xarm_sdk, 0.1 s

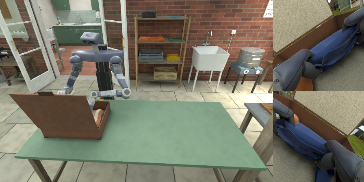R 517 -190 830, 18 20 -96, 96 17 22, 9, tips 16 36 124, 21 60 125, 4 59 125, -12 58 122, -28 59 109. L 514 -27 829, 19 -19 -96, -97 14 -21, 9, tips 16 -36 124, 21 -59 125, 4 -59 125, -12 -58 121, -27 -59 109. Base. Camera 1488 544 1744, -85 -8 -52, -8 100 -2
right.set_servo_cartesian([517.3, -189.8, 830.4, 167.2, -8.9, 102.3])
right.set_gripper_position(78)
right.move_thumb(16.0, 35.9, 123.8)
right.move_index(21.1, 60.2, 125.2)
right.move_middle(4.2, 59.1, 125.0)
right.move_ring(-12.4, 57.7, 121.9)
right.move_little(-27.5, 59.4, 109.3)
left.set_servo_cartesian([513.6, -27.1, 829.3, -167.4, -9.3, -100.3])
left.set_gripper_position(76)
left.move_thumb(16.0, -35.9, 124.0)
left.move_index(20.9, -59.5, 125.4)
left.move_middle(4.0, -59.4, 125.4)
left.move_ring(-12.2, -57.9, 121.1)
left.move_little(-26.8, -59.2, 109.3)
base.move(0.0, 0.0, 0.0)

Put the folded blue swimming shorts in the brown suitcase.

right.set_servo_cartesian([515.0, -190.9, 828.5, 168.8, -9.0, 102.0])
right.set_gripper_position(189)
right.move_thumb(14.0, 26.9, 124.8)
right.move_index(21.1, 64.2, 125.1)
right.move_middle(4.2, 64.3, 125.4)
right.move_ring(-12.4, 63.6, 122.0)
right.move_little(-27.5, 64.6, 109.3)
left.set_servo_cartesian([511.5, -27.1, 827.4, -168.5, -9.3, -100.1])
left.set_gripper_position(184)
left.move_thumb(14.0, -26.9, 125.0)
left.move_index(21.0, -63.1, 124.7)
left.move_middle(4.0, -64.4, 125.4)
left.move_ring(-12.8, -63.0, 121.7)
left.move_little(-27.5, -64.7, 109.3)
base.move(0.1, 0.1, 0.0)
